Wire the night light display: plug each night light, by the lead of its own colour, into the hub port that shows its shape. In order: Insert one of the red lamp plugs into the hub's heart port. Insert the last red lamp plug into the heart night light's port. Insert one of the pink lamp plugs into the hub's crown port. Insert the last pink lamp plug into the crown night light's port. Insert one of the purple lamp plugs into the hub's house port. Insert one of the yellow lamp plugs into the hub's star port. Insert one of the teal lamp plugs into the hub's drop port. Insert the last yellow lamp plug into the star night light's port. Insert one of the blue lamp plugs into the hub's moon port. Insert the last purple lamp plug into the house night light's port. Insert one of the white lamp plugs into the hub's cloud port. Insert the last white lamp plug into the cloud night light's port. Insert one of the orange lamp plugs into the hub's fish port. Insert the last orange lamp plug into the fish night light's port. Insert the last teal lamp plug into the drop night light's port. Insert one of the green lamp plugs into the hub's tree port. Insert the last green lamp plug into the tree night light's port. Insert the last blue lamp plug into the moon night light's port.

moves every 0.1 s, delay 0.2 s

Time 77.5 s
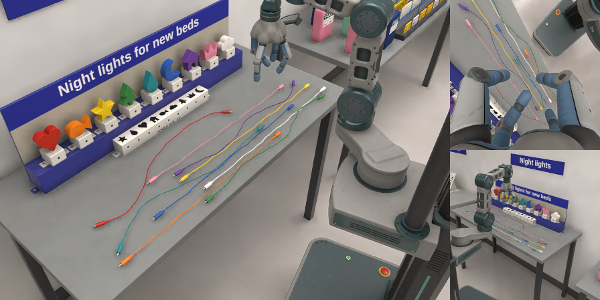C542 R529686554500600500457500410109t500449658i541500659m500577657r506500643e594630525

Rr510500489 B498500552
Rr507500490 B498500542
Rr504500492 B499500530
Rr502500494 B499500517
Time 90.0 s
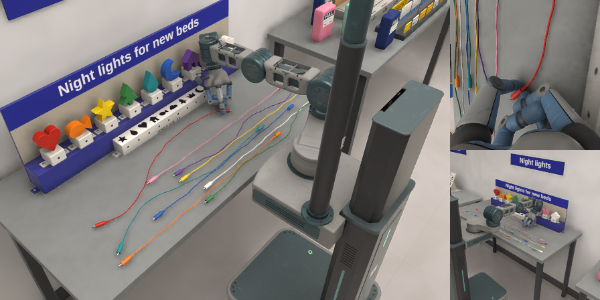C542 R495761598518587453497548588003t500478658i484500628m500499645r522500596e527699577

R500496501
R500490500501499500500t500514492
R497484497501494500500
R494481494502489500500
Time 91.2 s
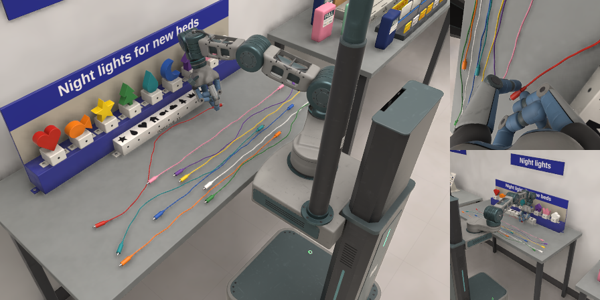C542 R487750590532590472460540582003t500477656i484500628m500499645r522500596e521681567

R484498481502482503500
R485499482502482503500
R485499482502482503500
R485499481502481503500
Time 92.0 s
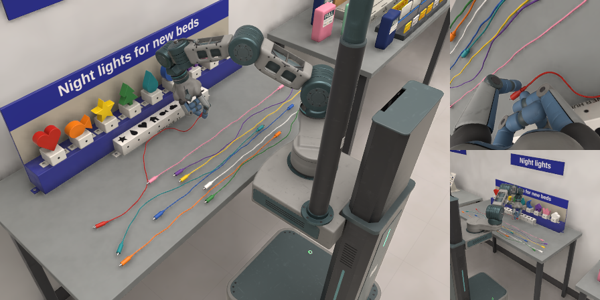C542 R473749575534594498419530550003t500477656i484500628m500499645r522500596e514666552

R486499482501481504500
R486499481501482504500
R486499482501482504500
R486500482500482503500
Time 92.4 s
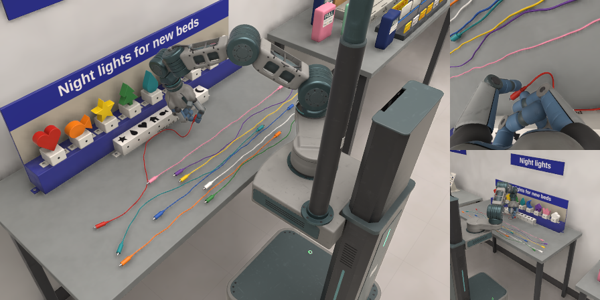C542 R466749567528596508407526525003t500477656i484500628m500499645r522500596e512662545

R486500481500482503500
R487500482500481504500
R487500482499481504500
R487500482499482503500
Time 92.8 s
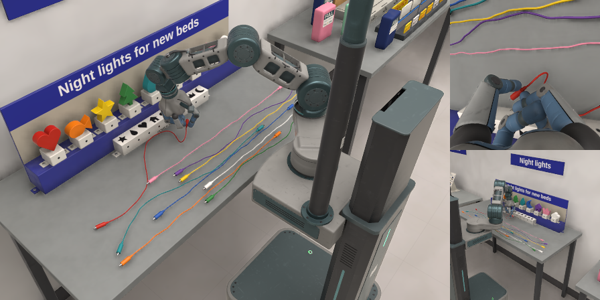C542 R460749559520597515402521499003t500477656i484500628m500499645r522500596e511659540

R486500483499482503500
R486500484499482503500
R486501485498481503500
R485502485498481503500e501504495
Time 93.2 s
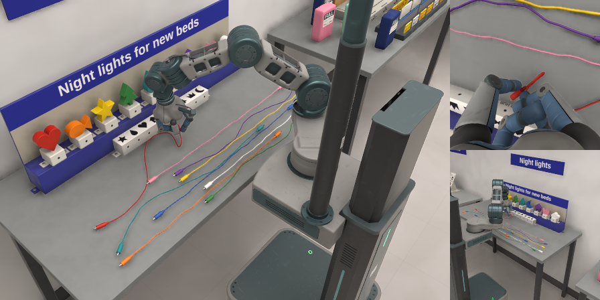C542 R453749552511598519405516472003t500477656i484500628m500499645r522500596e512658536

R483502487498482503500e500504497
R484503490498482503500
R483504494497483503500
R484504498498485503500
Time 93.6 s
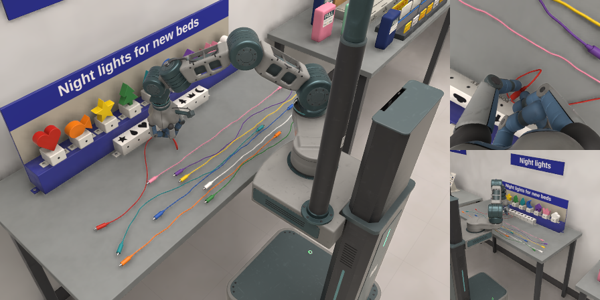C542 R446750546501598518416511446003t500477656i484500628m500499645r522500596e511658534

R484506503498489502500
R483507507499494501500
R487506508
R493503505500499501500
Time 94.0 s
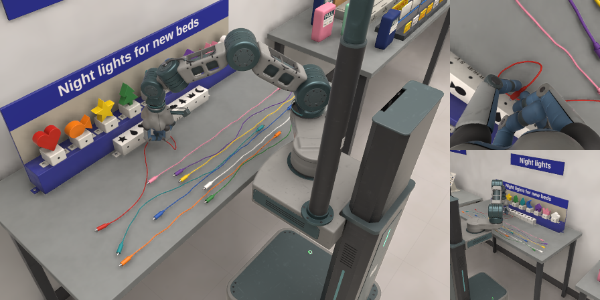C542 R439752545494599515430506429003t500478656i484500628m500499645r522500596e509660535

R498502503
R499501501
hold
hold
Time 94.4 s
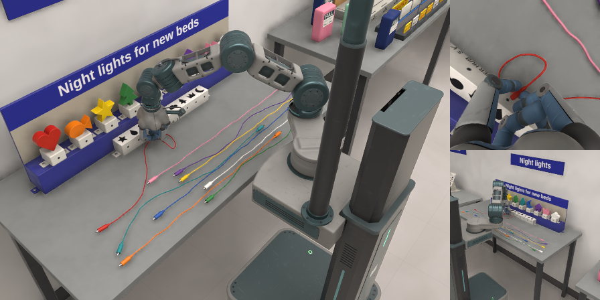C542 R435754547493599514432506427003t500478656i484500628m500499645r522500596e506662536

hold
R500500501
hold
hold
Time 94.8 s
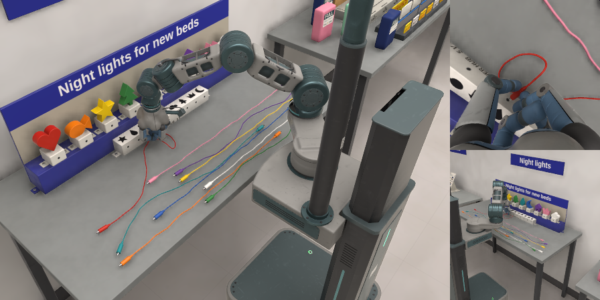C542 R435754547493599514432506427003t500477656i484500628m500499645r522500596e506662536

hold
R502500500499498499500
R503501501499496498500
R501501503
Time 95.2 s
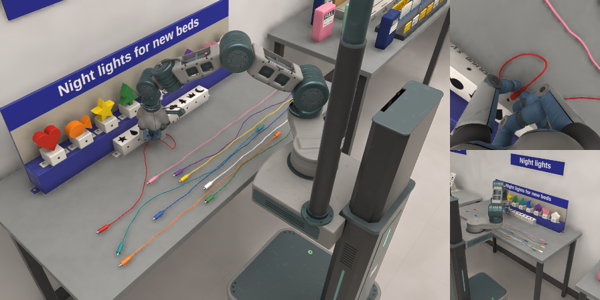C542 R435754548493599514432506427003t500477656i484500628m500499645r522500596e506662536

R498501503
R496500503
R495500503
R496500503
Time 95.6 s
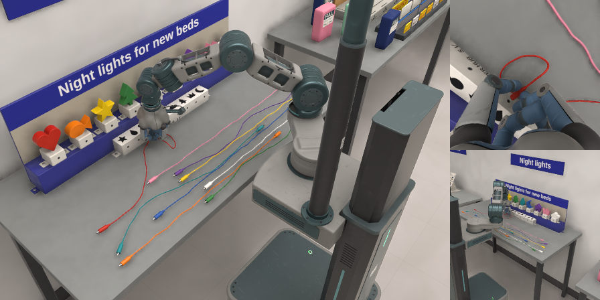C542 R435754548494599513434506425003t500478656i484500628m500499645r522500596e505662537

R497500504
R497499504
R497500504
hold
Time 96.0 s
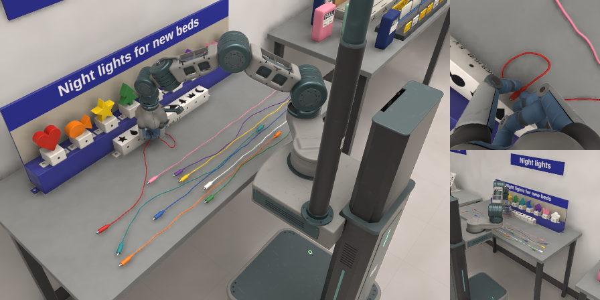C542 R434754550494599513434506425003t500478656i484500628m500499645r522500596e504663538

hold
hold
R499500501
hold
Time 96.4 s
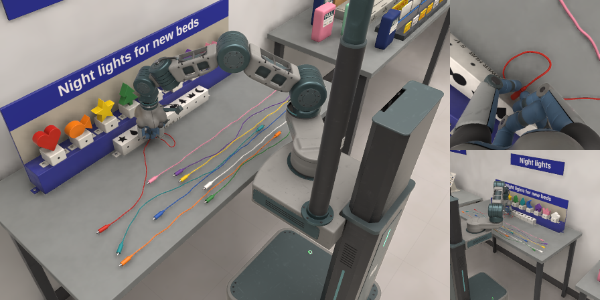C542 R433754550494599513434506425003t500478656i484500628m500500645r522500596e503663538

hold
R498500502
R497500503
R497499504
R497499503
R497500503
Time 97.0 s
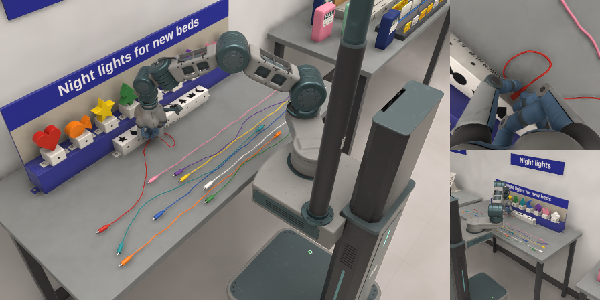C542 R433754550494599513434506425003t500478656i484500628m500500645r522500596e503663538

hold
hold
R499499501
R500499499
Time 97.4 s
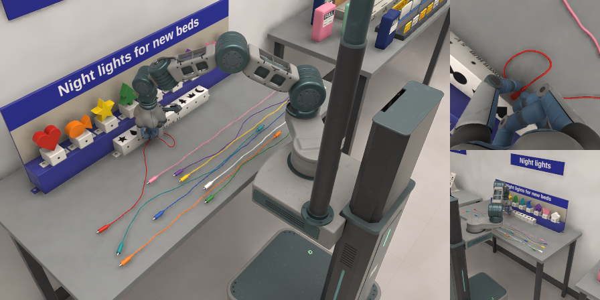C542 R433754551495599513434506425003t500478656i484500628m500500645r522500596e502664538

hold
hold
Rt500489500m500490493
Rt500490498m500488490
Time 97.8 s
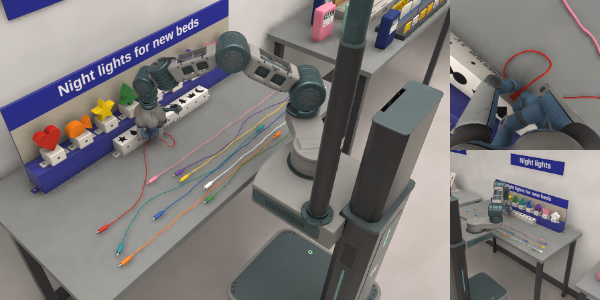C542 R433754551494599513434506425003t500478656i484500628m500500645r522500596e503663538

Rt500491496
R501500500t500487499
Rt500492502
Rt500495504
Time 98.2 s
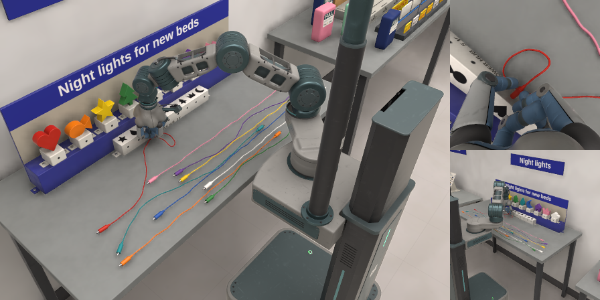C542 R432754550494599513434506425010t500469654i484500627m500498644r522500596e503663538

hold
hold
hold
hold
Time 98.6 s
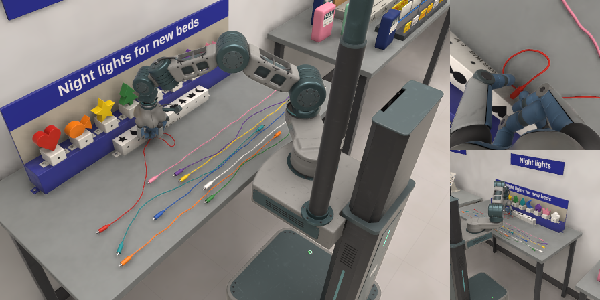C542 R433754550494599513434506425018t500461657i484500627m500498644r522500596e503663538

R501495498
R502490493500499500500
R501486483501496500500
R500484474503492500500e502493484
R498488465505487499500e500495478
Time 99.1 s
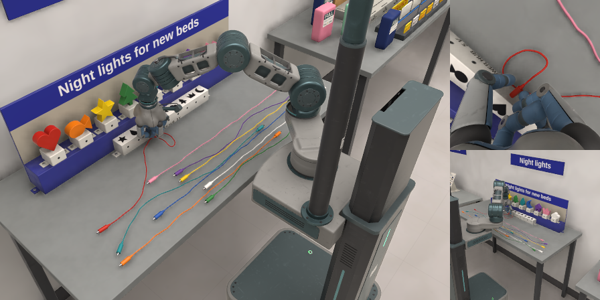C542 R433752549494599513435506424017t500461657i484500627m500498644r522500596e504662537

R496492461506483500500e499496475
R495497460506482500500e496498474
R495499460506482500500e498499475
R494500460506482501500
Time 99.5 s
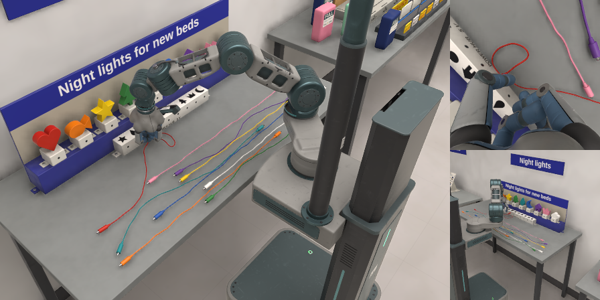C542 R432747535492598518449511415017t500461657i484500627m500497644r522500596e504659529

R494502460506482501500
R494502460506482502500
R495502461506481502500
R495501461506481503500
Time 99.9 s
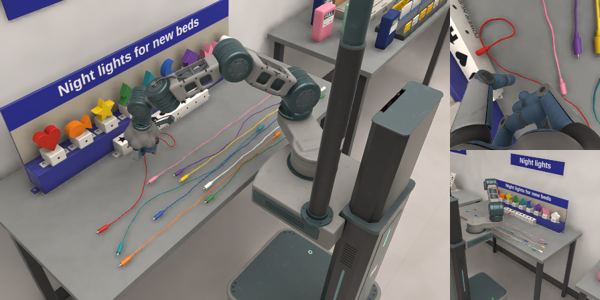C542 R429747518485596523474519405017t500461657i484500627m500497644r522500596e502659518

R495502461505482503500
R495503461505482503500
R494502462505481504500e502504480
R495502462505481504500e505506482
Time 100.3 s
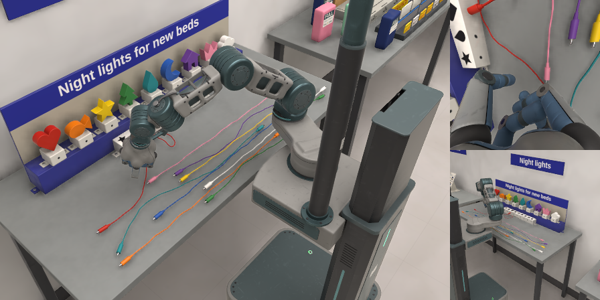C542 R426748502475593526500527404017t500461657i484500627m500497644r522500596e502659508

R495502462504481504500
R495502462504481505500
R494502463503481505500
R495502463503481505500
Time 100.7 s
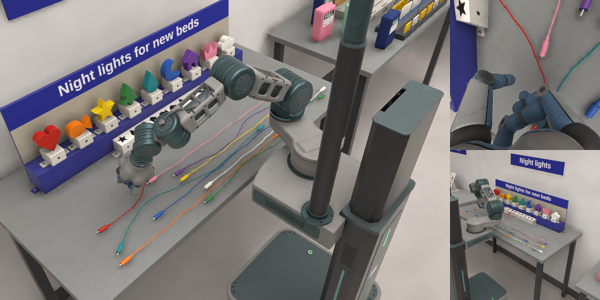C542 R423749485463590524525534410017t500461657i484500627m500497644r522500596e502661500

R495502464503482505500
R495502467503483505500
R495501470502484505500
R496501476501487504500
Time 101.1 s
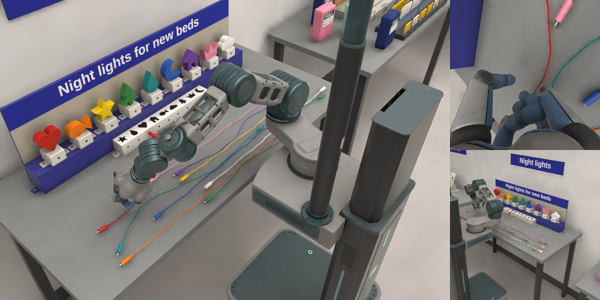C542 R419749469451586517547541422017t500461657i484500627m500497644r522500596e503662493

R497502481501490503500
R498501487500493502500
R498500492500496501500e501505499
R500500496
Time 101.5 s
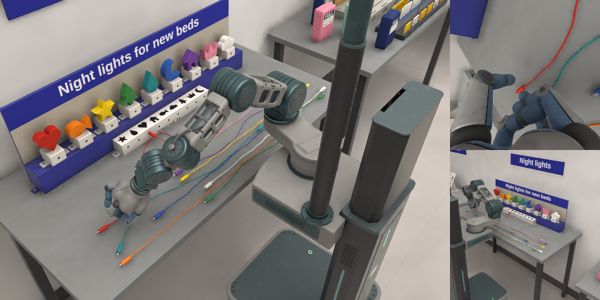C542 R417750458444582509559547434017t500461657i484500627m500497644r522500596e502664490

hold
hold
hold
hold
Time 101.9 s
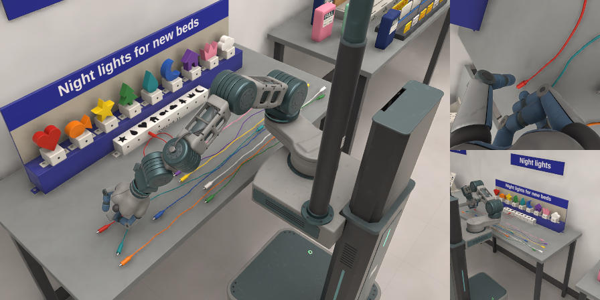C542 R417750455443582507561547436017t500461657i484500627m500497644r522500596e503665489

hold
R497503499
R495507497
R492514495499499500500
R490519495
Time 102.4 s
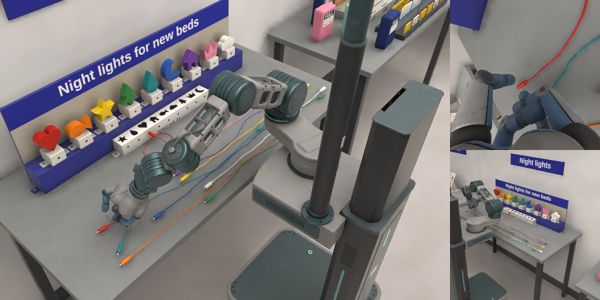C542 R416751455443582507560547436017t500461657i484500627m500497644r522500596e502665489

R492519497
R496517498
R499512499
R499507500
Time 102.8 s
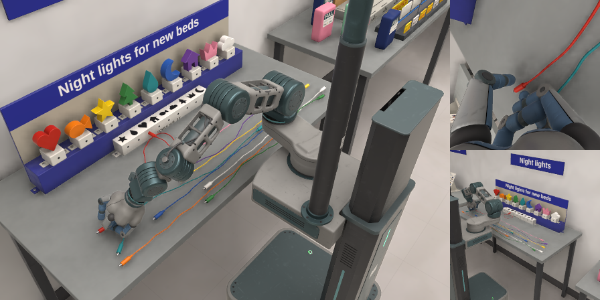C542 R412759453443582506561547436017t500461657i484500627m500497644r522500596e498670487

R500504500
hold
hold
hold
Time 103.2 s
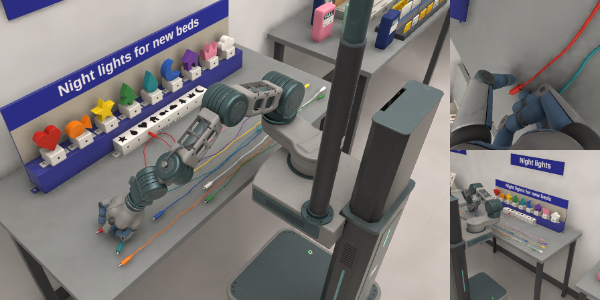C542 R412761453443582506561547436017t500461657i484500627m500497644r522500596e497672486

hold
Rt500508500
Rt500512501
Rt500512501
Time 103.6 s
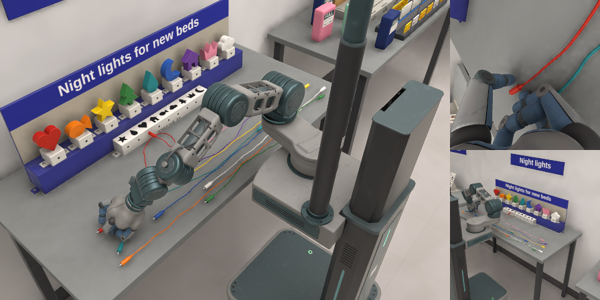C542 R412762453443582505561547436017t500462657i484500627m500497644r522500596e497672486

Rt500510500
Rt500507499
Rt500511498
Rt500514497
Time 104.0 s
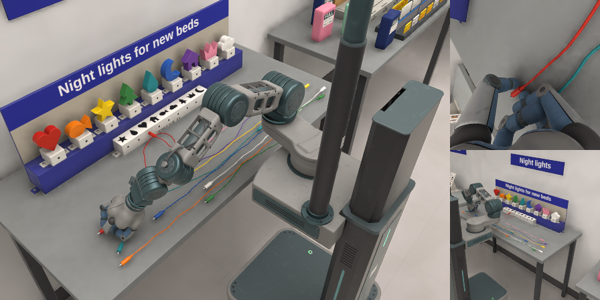C542 R412761453443582506561547436005t500473658i484500627m500497644r522500596e497672486

Rt500517495
Rt500519493
Rt500520491
Rt500519490
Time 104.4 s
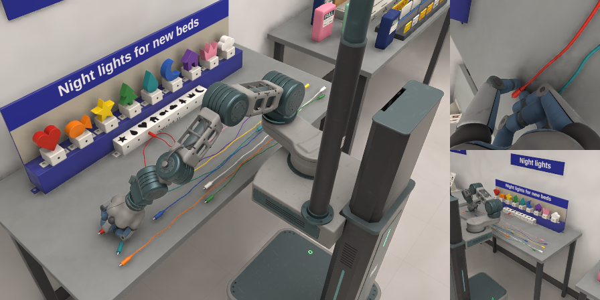C542 R412761453443582506560547436003t500476659i484500627m500498644r522500596e497672486

R501503499t500516491
Rt500513491
Rt500512492
Rt500512492
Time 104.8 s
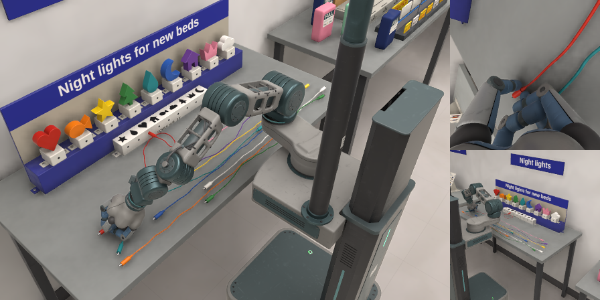C542 R412761453442582506560547436003t500478658i484500628m500500645r522500596e497672486

hold
R500501500t500513493
R500496500
R500490500500501500500
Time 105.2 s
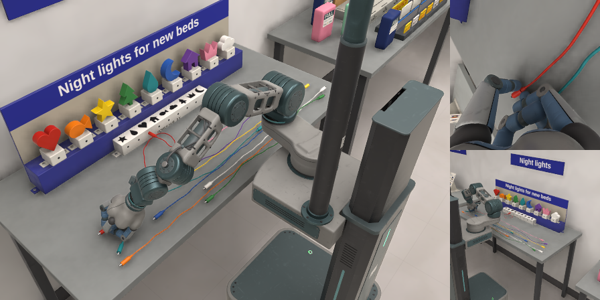C542 R412761453443582506561547436003t500477656i484500628m500499644r522500596e497672486

R498483501498505498500
R496480502496509496500
R493480505494513495500
R491481507493516494500
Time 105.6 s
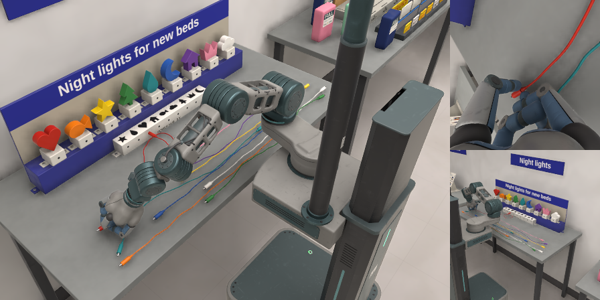C542 R412756453445583507559544432003t500477656i484500628m500499645r522500596e497670487

R490483510493517494500
R489485511493517494500e488501504
R488486512492517494500
R487487514491517495500
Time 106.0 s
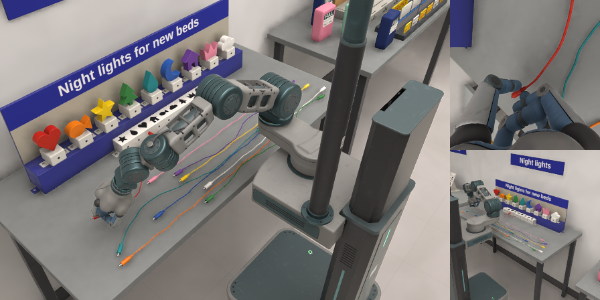C542 R408749457454588510544532416003t500477656i484500628m500499645r522500596e494667488

R486488514491516496500
R487489514491516497500
R487489515491517497500
R487490515491517497500
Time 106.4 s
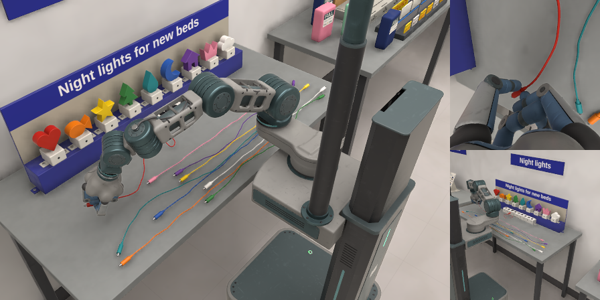C542 R403743463462592508523518404003t500477656i484500628m500499645r522500596e488668491

R486491515490516498500
R486491516490516499500
R486490517490516500500
R487491516490516500500e495507516
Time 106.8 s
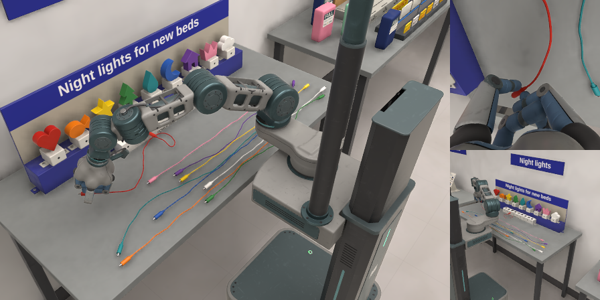C542 R397739469467594504498503400003t500477656i484500628m500499645r522500596e484668496

R487492516490516500500
R487493517490516501500
R486493517490516502500
R487493517491516502500
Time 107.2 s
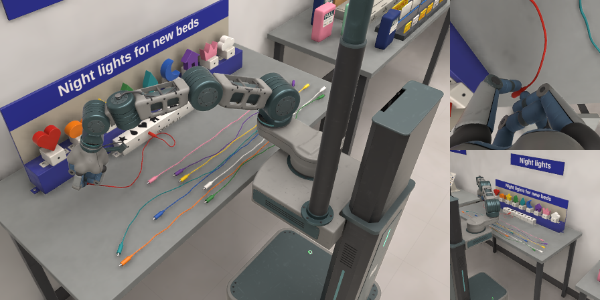C542 R392735476466594498474489404003t500477656i484500628m500499645r522500596e481670502

R486494517491516503500
R486495516490516504500
R486496517491516505500
R486496517491516505500
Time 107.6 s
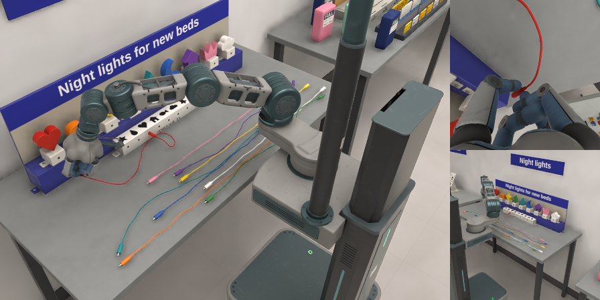C542 R386733484461592494453475416003t500477656i484500628m500499645r522500596e480671508

R487498514492515505500
R488500514493513505500
R487503513495509503500e497510507
R485505514498506502500
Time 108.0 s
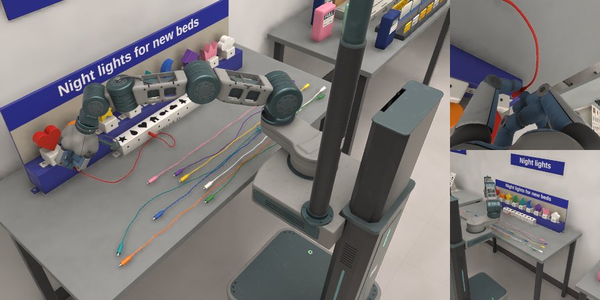C542 R380731490453588493437461433003t500477656i484500628m500499645r522500596e480672513

R487505511
R492504506
R497502503
R499501502
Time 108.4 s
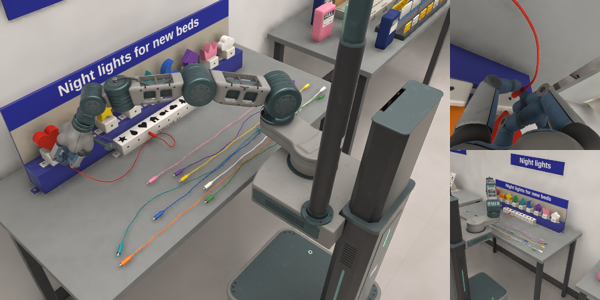C542 R374733495451587494433457439003t500477656i484500628m500499645r522500596e478676515

hold
hold
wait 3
R500500499501496501500
R500501498502492502500
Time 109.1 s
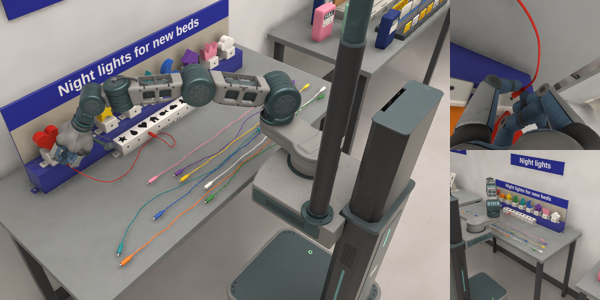C542 R374734496450587494434457439003t500477656i484500628m500499645r522500596e477676515

R499501500501493502500
R497500503
R496499504
R496500503
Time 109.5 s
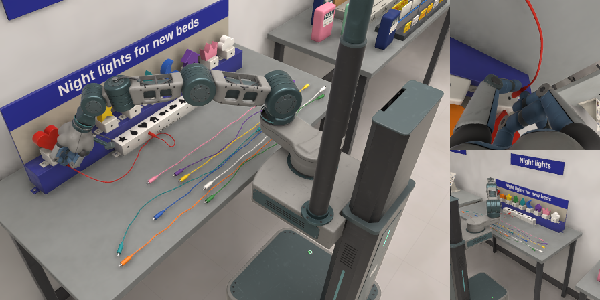C542 R374734496449586491439457433003t500477656i484500628m500499645r522500596e477677516

R497500503
R497499503
R497499503
R497500503
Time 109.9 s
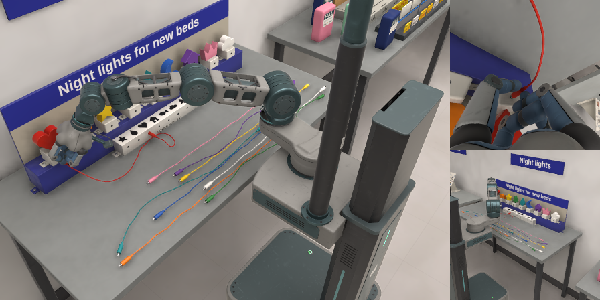C542 R372734497449586491440457433003t500477656i484500628m500499645r522500596e476677517

R498500503
hold
hold
R498500503
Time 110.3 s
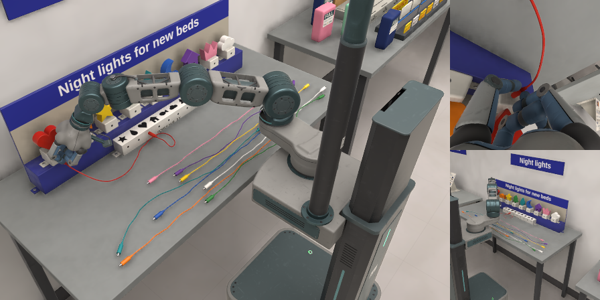C542 R371734498449586491440457432003t500478656i484500628m500499645r522500596e475677517

R497499504
R496499505
R496499505
R497500504
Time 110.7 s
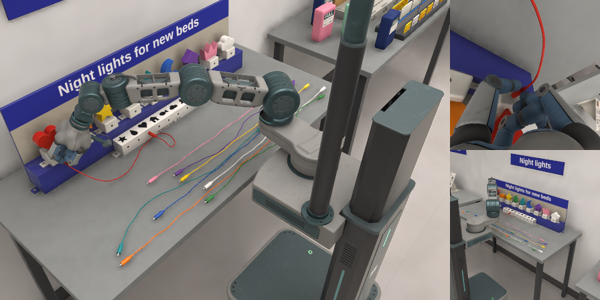C542 R371734498449586491440457432003t500478656i484500628m500499645r522500596e475677517

R497500504
hold
hold
R499500502
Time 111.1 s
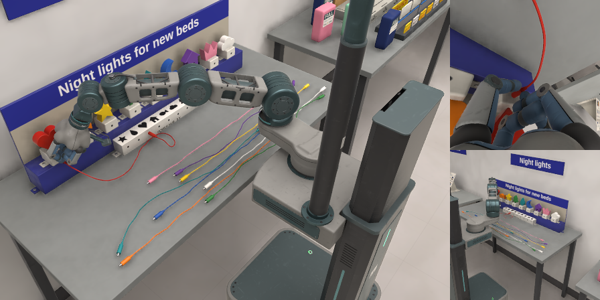C542 R371734499449586491440457432003t500477656i484500628m500499645r522500596e474678518

R500499500
R500499499
hold
hold
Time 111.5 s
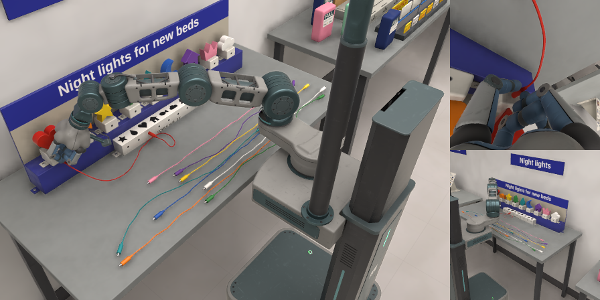C542 R371734499449586491440457433003t500478656i484500628m500500645r522500596e475678518

Rt500488499m500489491
Rt500491497
Rt500491496m500489491
Rt500487499
